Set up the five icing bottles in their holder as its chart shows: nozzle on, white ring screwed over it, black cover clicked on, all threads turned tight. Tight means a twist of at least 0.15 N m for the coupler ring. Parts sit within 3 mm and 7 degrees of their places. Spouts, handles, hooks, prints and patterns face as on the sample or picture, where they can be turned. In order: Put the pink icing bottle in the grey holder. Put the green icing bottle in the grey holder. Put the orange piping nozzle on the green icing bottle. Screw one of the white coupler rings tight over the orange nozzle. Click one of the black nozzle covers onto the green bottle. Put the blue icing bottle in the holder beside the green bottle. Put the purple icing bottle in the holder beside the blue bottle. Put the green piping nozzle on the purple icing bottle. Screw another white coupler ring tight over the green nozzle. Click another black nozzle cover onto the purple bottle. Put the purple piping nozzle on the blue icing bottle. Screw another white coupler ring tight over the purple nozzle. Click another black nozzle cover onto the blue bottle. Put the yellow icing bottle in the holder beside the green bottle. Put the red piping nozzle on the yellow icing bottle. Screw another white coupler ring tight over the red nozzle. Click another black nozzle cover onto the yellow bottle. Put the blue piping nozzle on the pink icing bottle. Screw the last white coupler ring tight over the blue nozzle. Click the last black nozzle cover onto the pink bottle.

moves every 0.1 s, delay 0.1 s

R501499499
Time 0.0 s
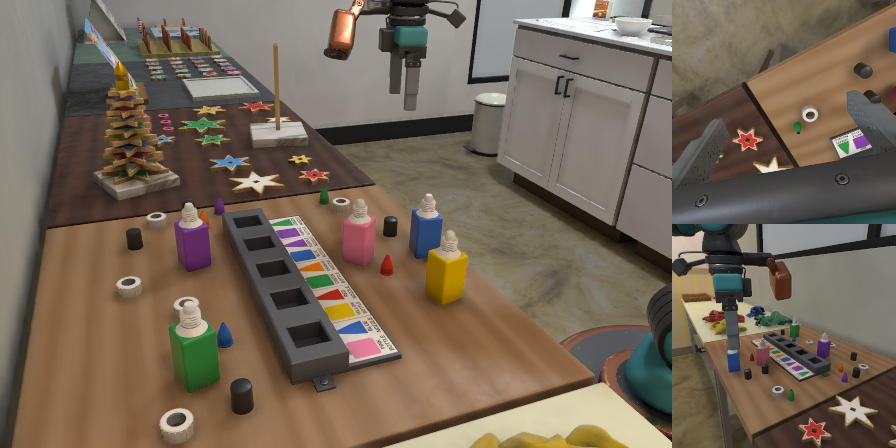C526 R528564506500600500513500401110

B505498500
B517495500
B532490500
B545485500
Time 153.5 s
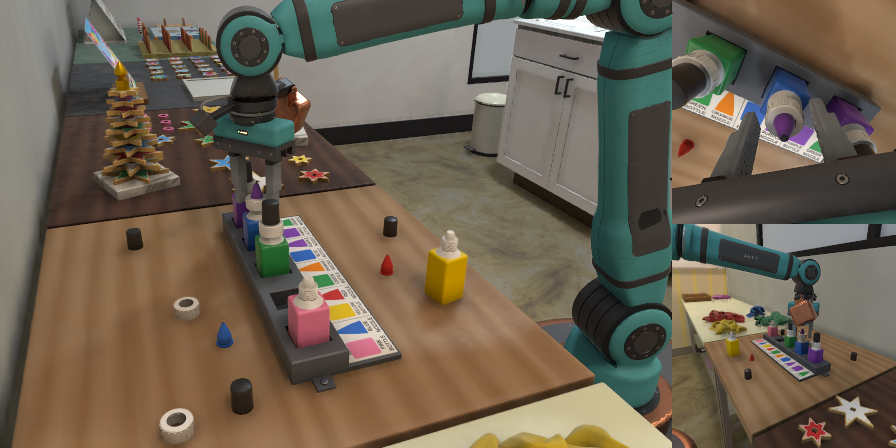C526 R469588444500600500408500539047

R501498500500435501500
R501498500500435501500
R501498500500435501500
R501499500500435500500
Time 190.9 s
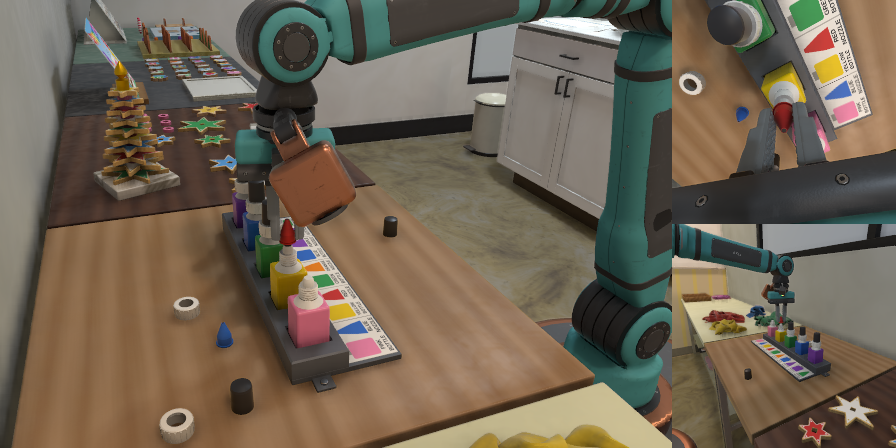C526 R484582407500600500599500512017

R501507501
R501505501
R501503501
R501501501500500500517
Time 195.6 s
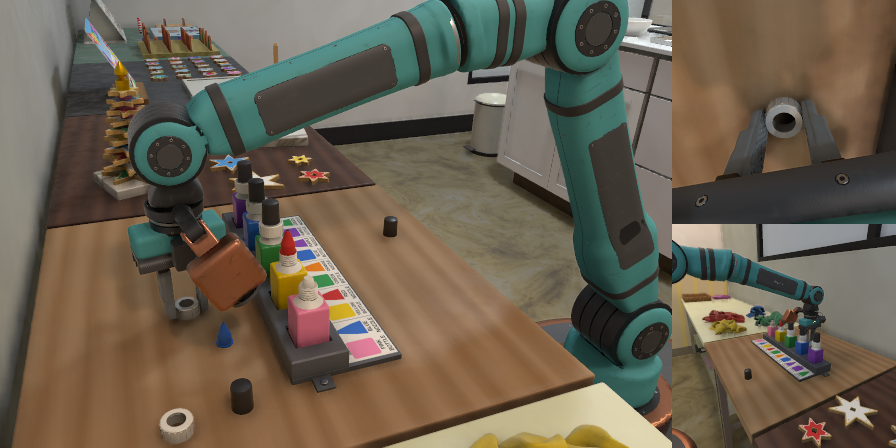C526 R449612409500600501587500549032

R500488501500492500500
R501477501500486500500
R501468500500481500500
R501460500500478500500
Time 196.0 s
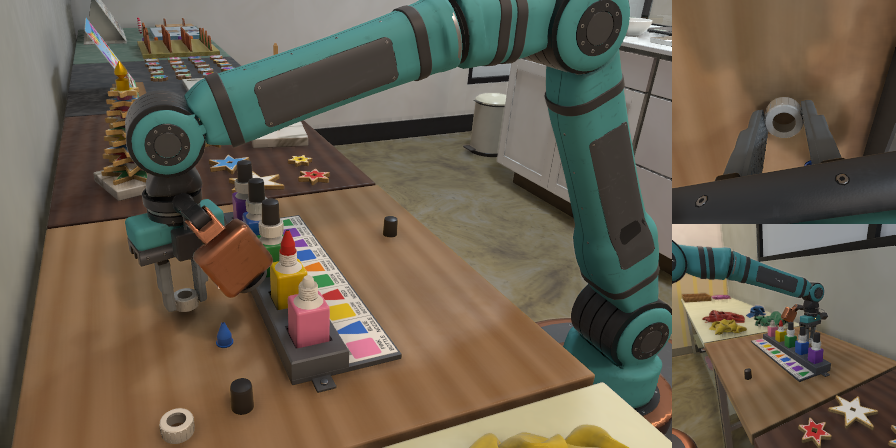C526 R449607409500600501580499560032

R501459501500478500500
R502464501500478500500
R504470501500477500500
R512473500500477500500
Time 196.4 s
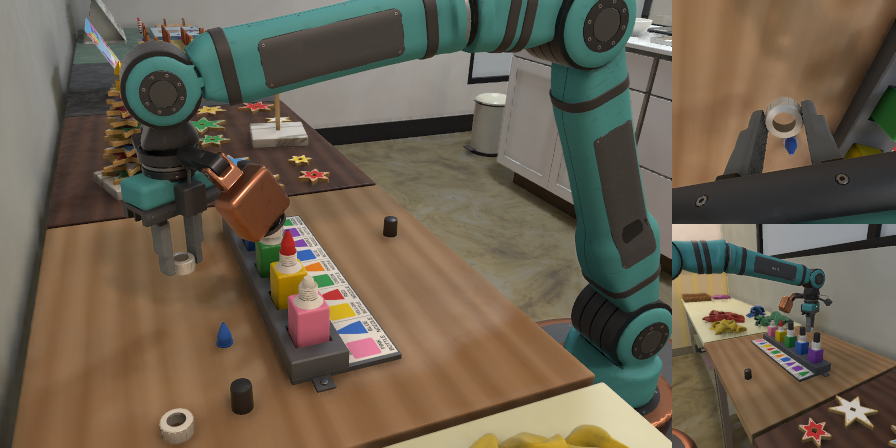C526 R449593409500600500560500580032

R521473499500477500500
R534470498500477500500
R542468498500477500500
R548470498500478500500
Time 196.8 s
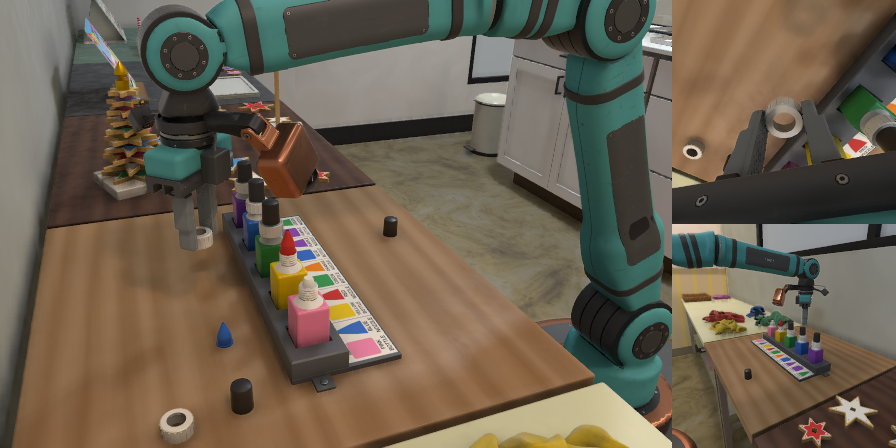C526 R458583408500600500533500594032

R550473499500478500500
R547480498500477499500
R542486498500477499500
R533496499500478499500
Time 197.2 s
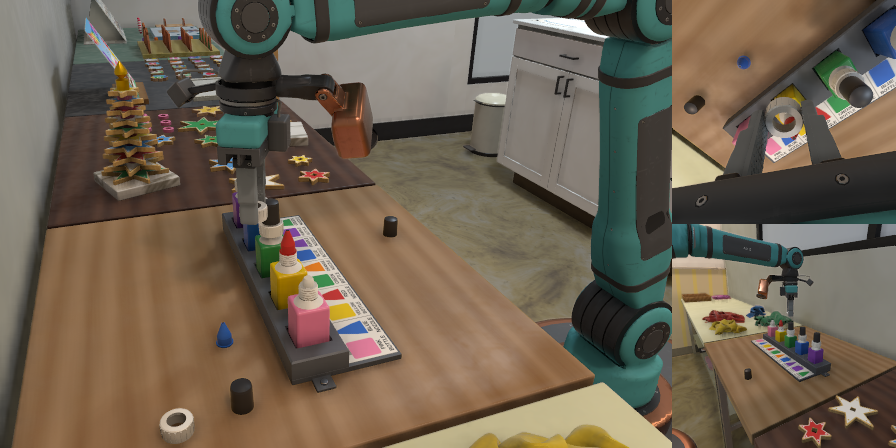C526 R475574407499600500504500600032

R526504500500479500500
R516508500500482500500
R508508500500486500500
R502505500
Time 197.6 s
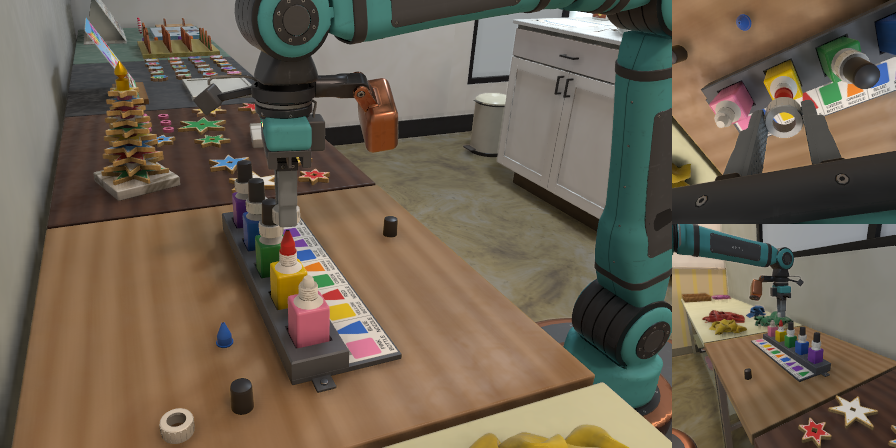C526 R484576407500600500479500598032

R500502501500497500500
hold
R501498501
hold
R501499500
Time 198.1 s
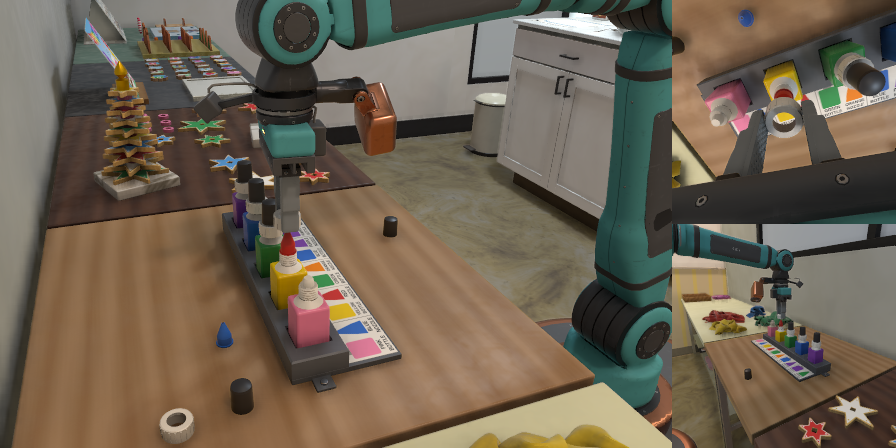C526 R484577407500600500474500597032

R501504501
R501509501500499500500
R501514501
R501516501
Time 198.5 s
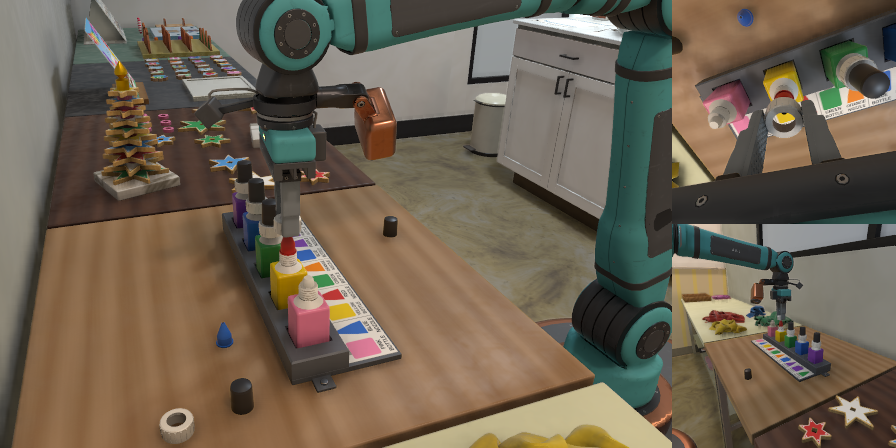C526 R484579407500600500474500597032

R501516501
R501514501
R501511501
R501508501500503500500
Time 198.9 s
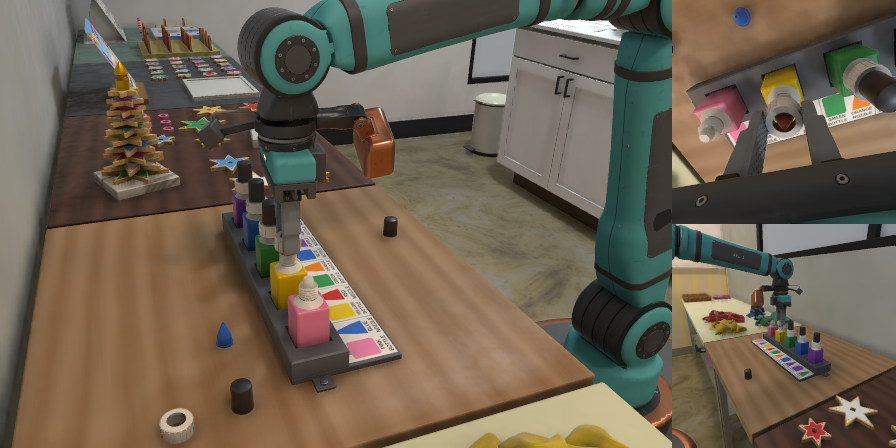C526 R484586407500600500474500596032

R501504501500516500500
R501501500500532500500
R501501500500549500500
R501501500499559500500
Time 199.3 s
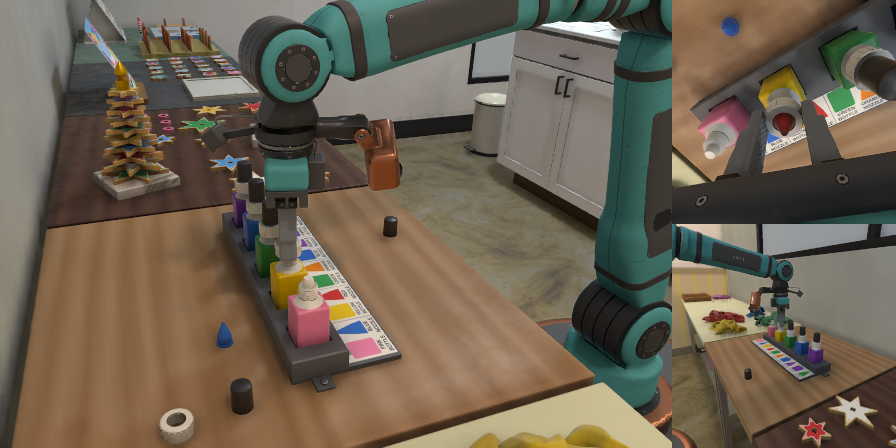C526 R484587407500600501499499600032

R501501501499564500500
R500501501499565500500
R501501500500565500500
R501501500500565500500
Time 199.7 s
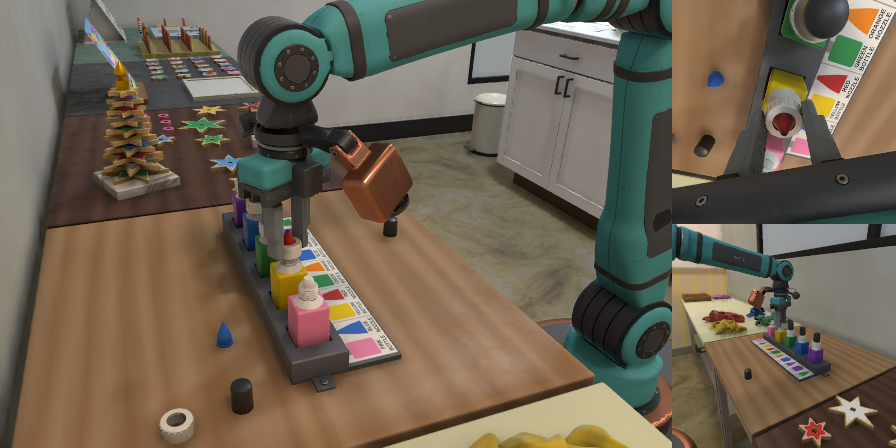C526 R484587407500600500571500570032

R501501500500565501500
R501501501499566501500
R501501501500566500500
R501501501500566500500
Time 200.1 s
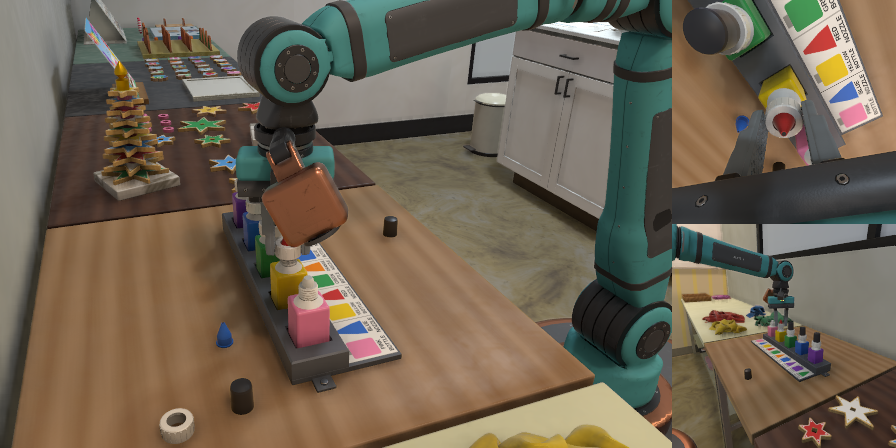C526 R484587407500600500600500495032

R501501500500565500500
R501501500500565501500
R501501500500565501500
R501501500500566500500
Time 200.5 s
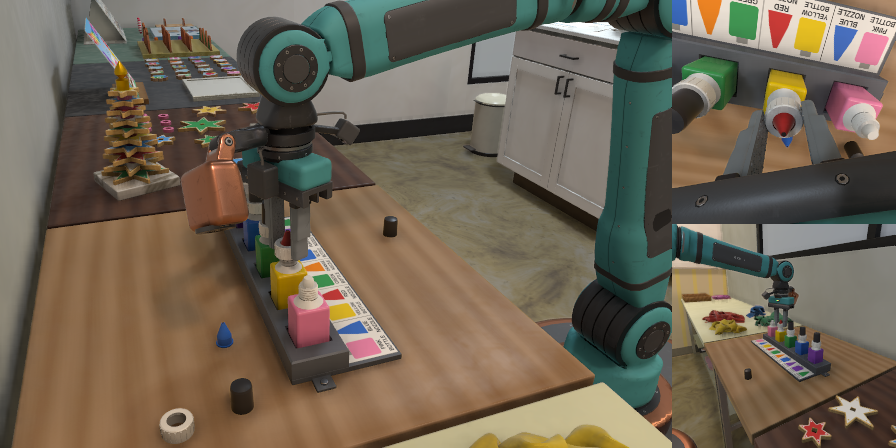C526 R484587407500600500563500423032

R501501500500566500500
R501501500500566500500
R501500501501565500500
R501500501500565500500
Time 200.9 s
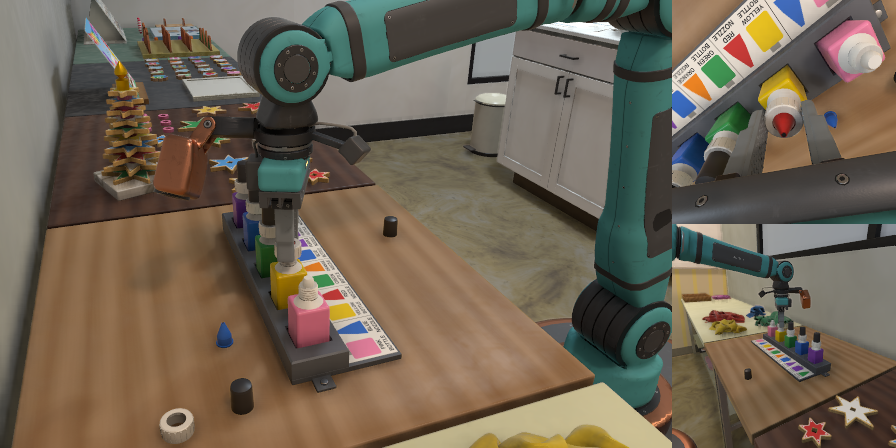C526 R484587407500600499485499401032

R501500501501565500500
R501500501500565500500
R501501500501566500500
R501500501500566500500
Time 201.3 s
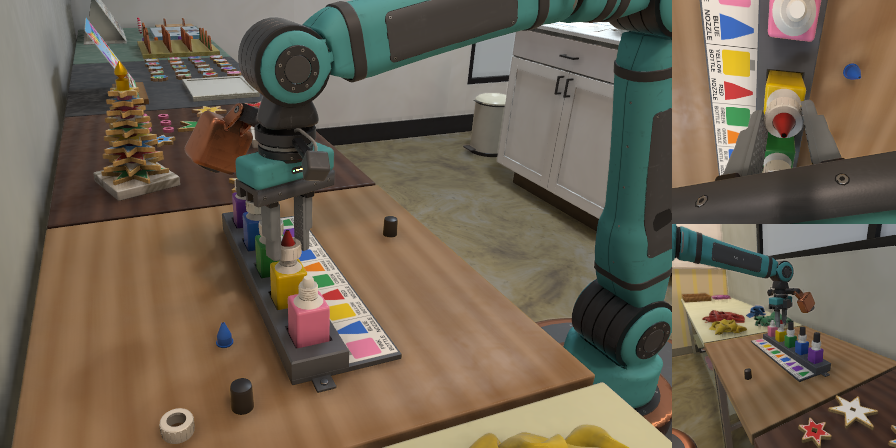C526 R484587407500600499417499444032

R501501501500566499500
R501501501500565499500
R501501501500565499500
R501501500500564500500
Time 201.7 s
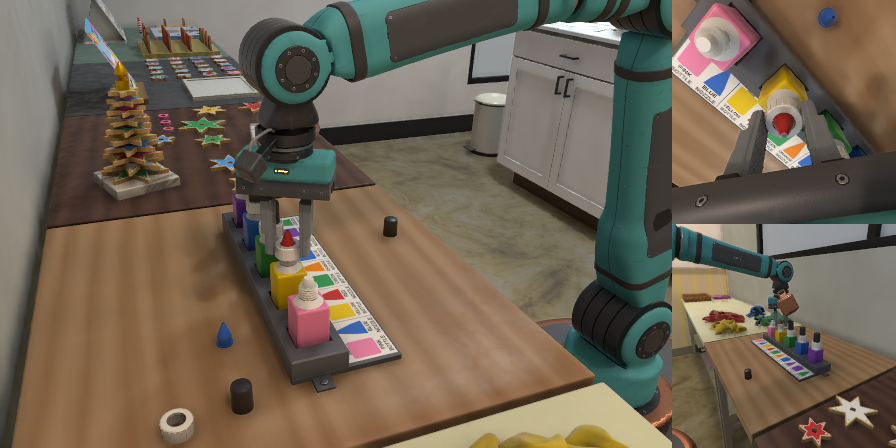C526 R484588407500600500403500524032

R501500501500558500500
R501500501500546499500
R501500501500515499500
R501500501500483499515
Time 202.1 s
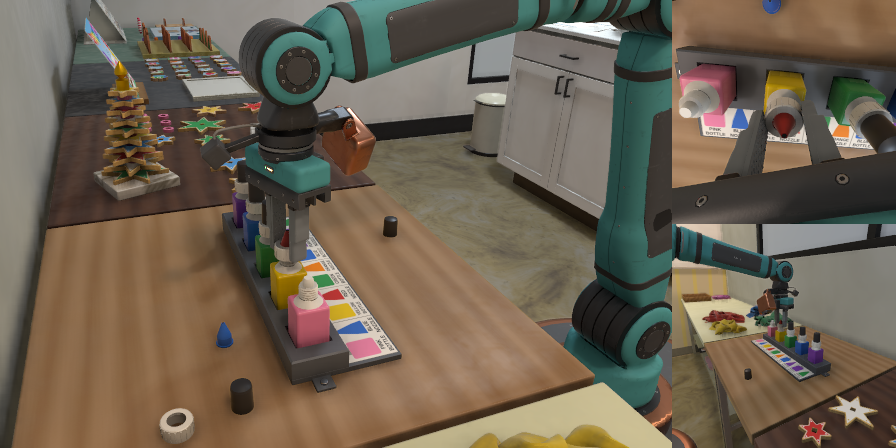C526 R484588407500600500439500579032

R501500500500455500500
R501500500500442500500
R501498500500436500500
R501498501500435500500
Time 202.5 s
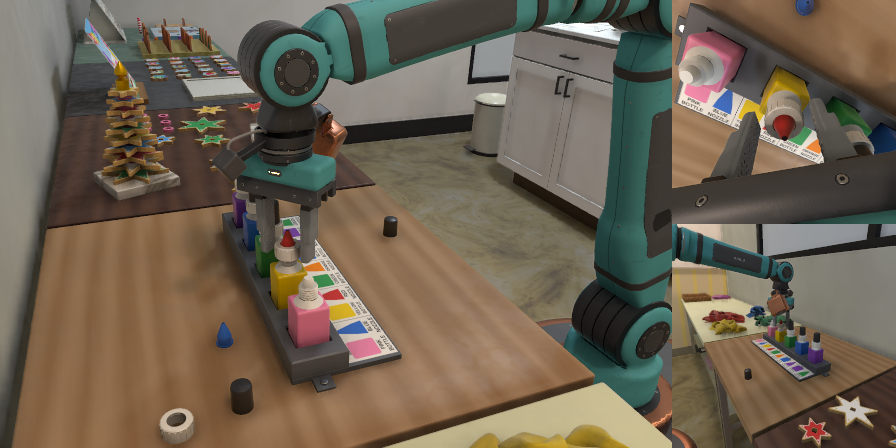C526 R484588407500600500407500536047

R501498501500435500500
R501498501499435500500
R501498501499435500500
R501498501499435501500
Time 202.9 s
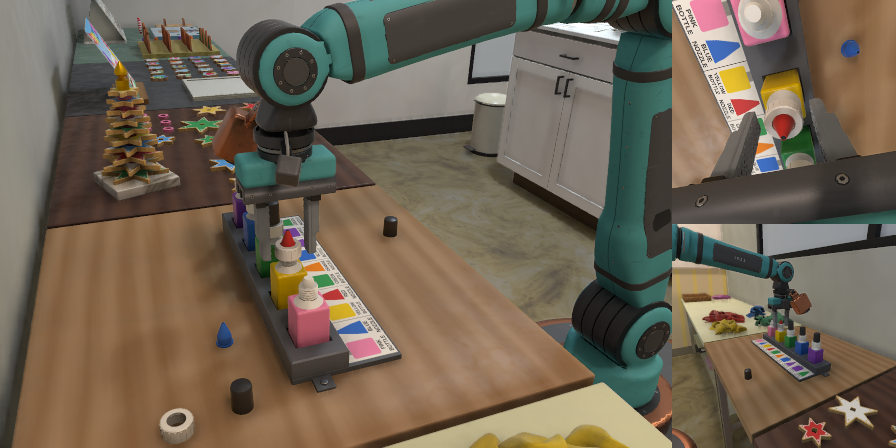C526 R484588407501600500411501455047

R501499501500435501500
R501498501500435501500
R501499501500435500500
R501498501499436500500
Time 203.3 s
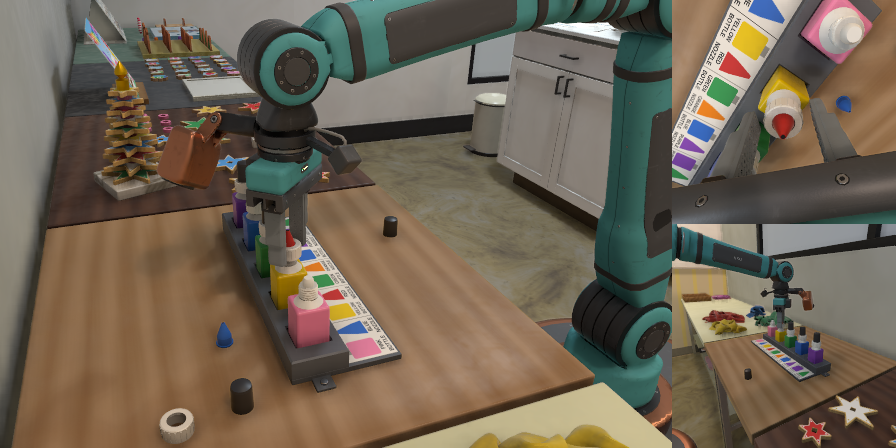C526 R484588407500600500474500404047

R501499501499436500500
R501498501499435500500
R501499501500435500500
R500498501500435500500
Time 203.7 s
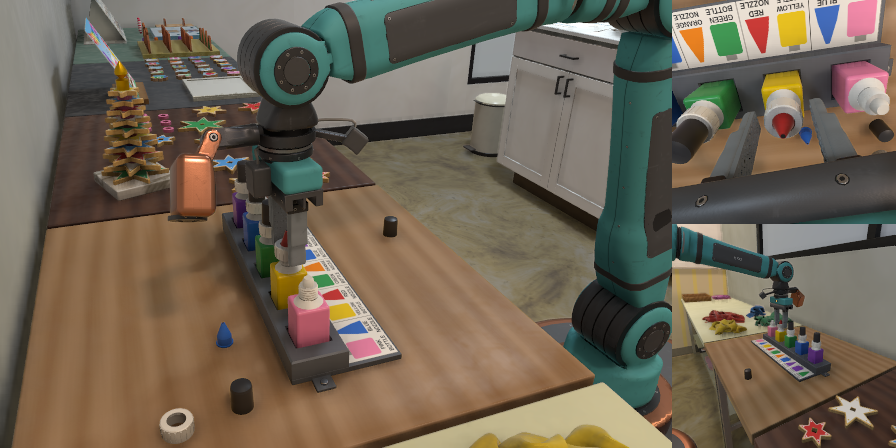C526 R484588407500600500553500415047

R500498501500435500500
R500498501499435500500
R501499501499435500500
R501499501500435500500
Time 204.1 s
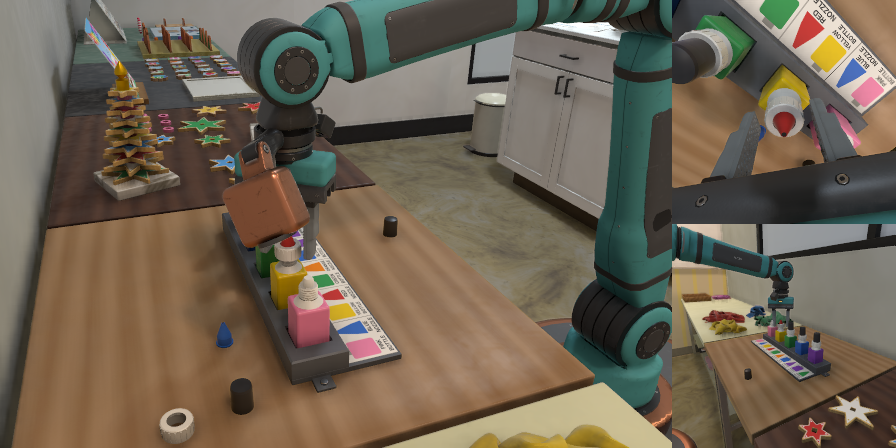C526 R483588407500600500598500483047

R501499500500435500500
R501498500500436500500
R501498501500436499500
R501498501500435500500
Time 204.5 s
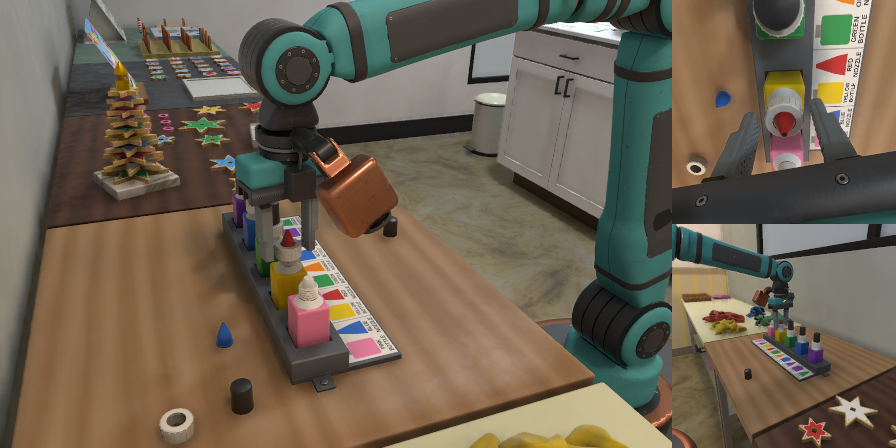C526 R484588407500600500579500561047

R501499501500435500500
R501499500500436500500
R501499501501443500500
R500499500501452500500
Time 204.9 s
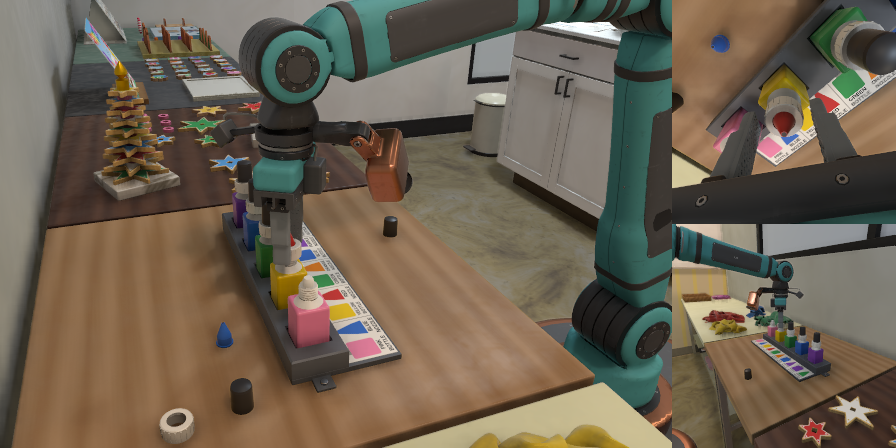C526 R484587407500600500509500600047

R501498501500470500500
R501498501500486500500
hold
hold
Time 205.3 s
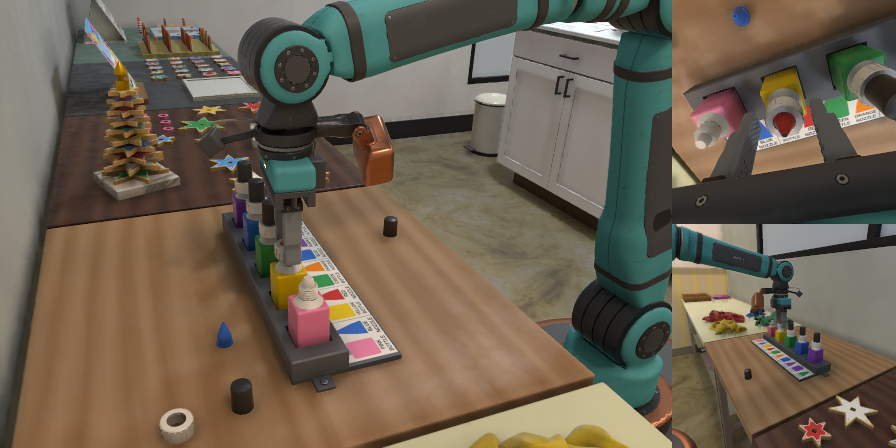C526 R484587407500600500473500596047

hold
R501499500500516500475
R501499500500533500500
R501499501500551500500
R500499501500559500500
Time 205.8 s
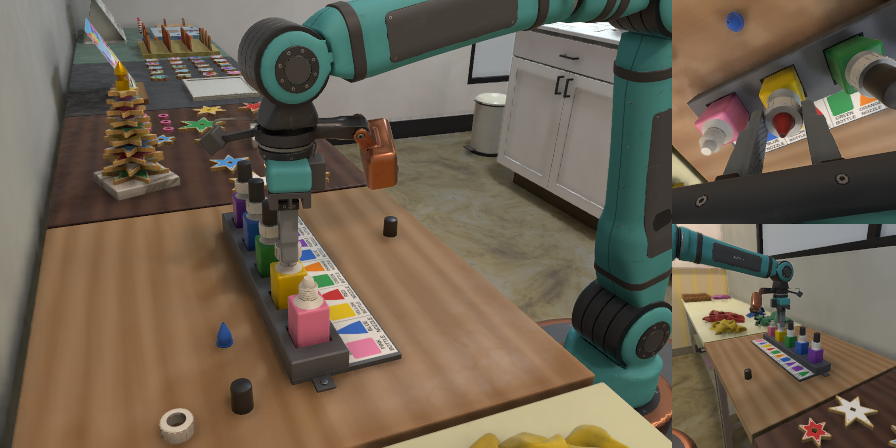C526 R484587407500600500491500600032

R501499501500564500500
R501499501500565500500
R501499501500565500500
R501499501500565500500
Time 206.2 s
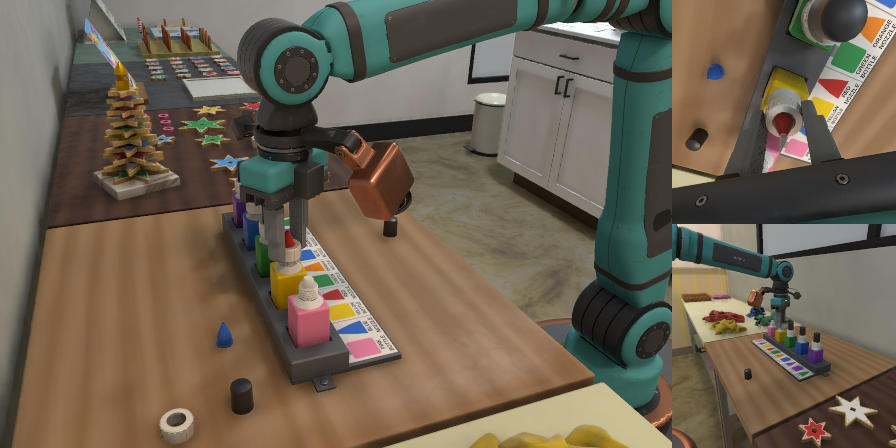C526 R484588407500600500564500577032

R501499501500565500500
R501499501500565500500
R501499501500564500500
R501499501500564500500
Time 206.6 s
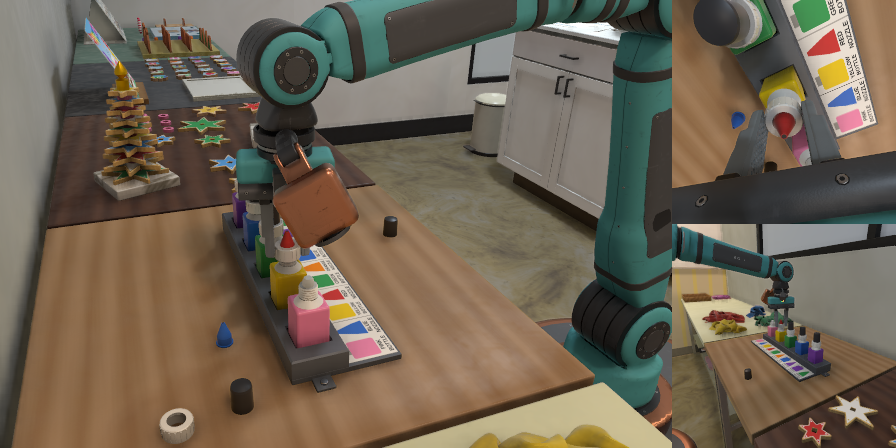C526 R483588407500600501600500504032

R502499501500565500500
R502499501500565500500
R502499501500565500500
R501499501500565500500
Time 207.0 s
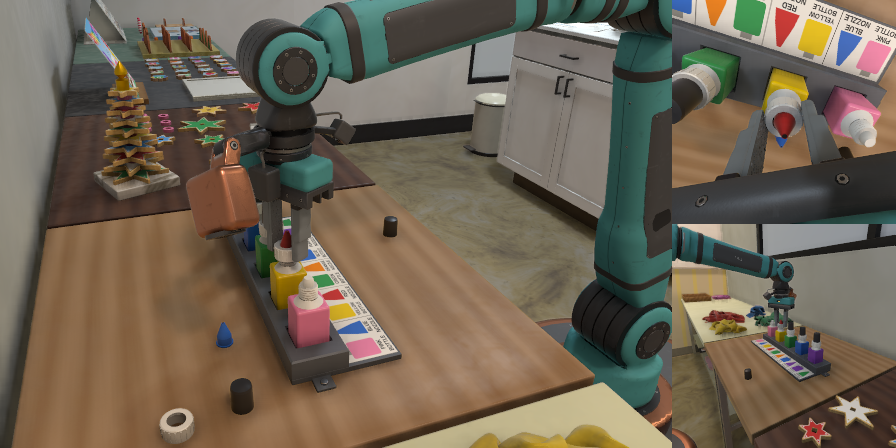C526 R484588407500600500571500429032

R501499500500565500500
R501499500500565501500
R501499500500565501500
R501499501500565500500
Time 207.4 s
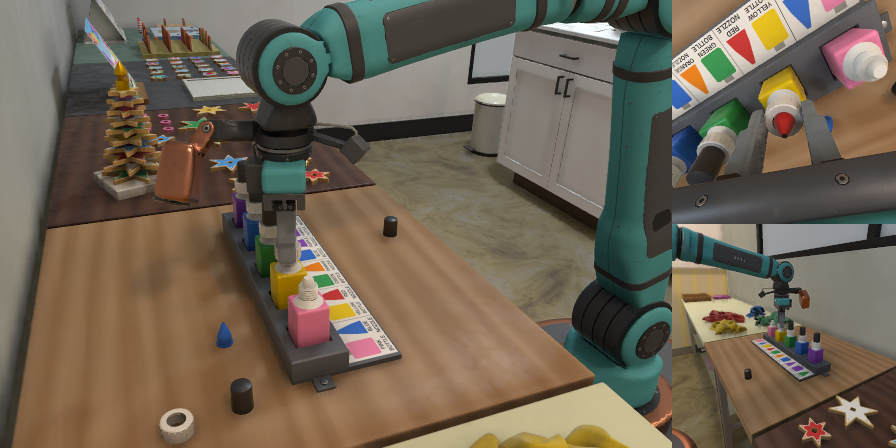C526 R484588407501600500495500400032

R501499501500565500500
R501499501500565500500
R501499500500565500500
R501499500500565500500
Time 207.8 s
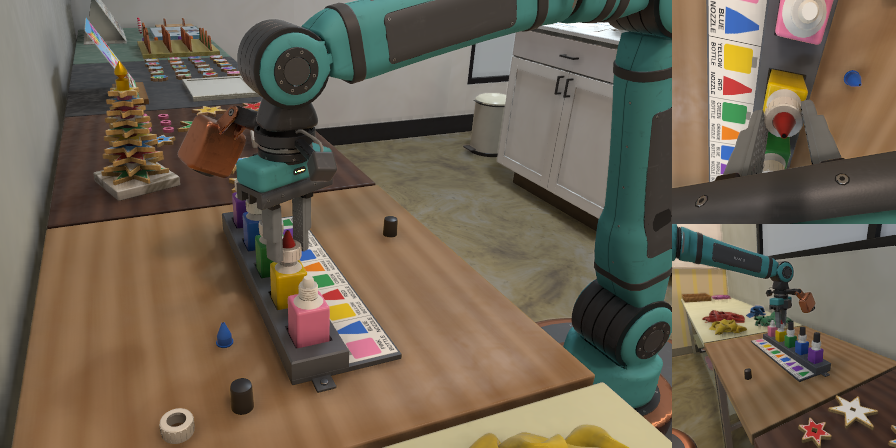C526 R484588407500600500423500436032

R500499501500565500500
R500499501500564500500
R500499501500564500500
R501499501500564500500
